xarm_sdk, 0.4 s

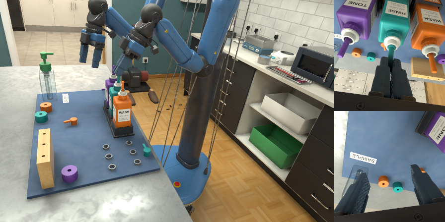R 536 -50 193, 24 9 -97, -34 94 0, 68. L 495 151 225, 49 -10 -87, 20 98 0, 8. Base. Camera 830 881 532, -54 -68 -50, -82 57 12
right.set_servo_cartesian([535.8, -49.8, 193.2, -180.0, 14.6, -160.2])
right.set_gripper_position(617)
left.set_servo_cartesian([494.7, 150.8, 224.8, -179.9, 29.7, 168.6])
left.set_gripper_position(68)
base.move(0.0, 0.0, 0.0)

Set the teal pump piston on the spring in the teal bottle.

right.set_servo_cartesian([535.8, -49.7, 193.2, -180.0, 14.6, -160.2])
left.set_servo_cartesian([495.3, 150.8, 214.6, -179.9, 29.7, 168.6])
left.set_gripper_position(43)
